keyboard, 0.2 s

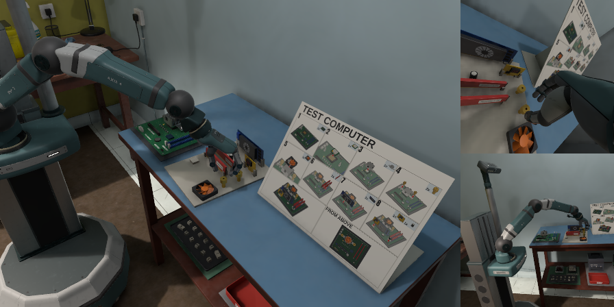R -19 658 821, -1 100 -1, 98 0 -20, 34, tips 15 23 124, 21 71 125, 4 72 125. Base. Camera 735, 0 59 81, 100 0 0

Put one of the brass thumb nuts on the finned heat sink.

> x1
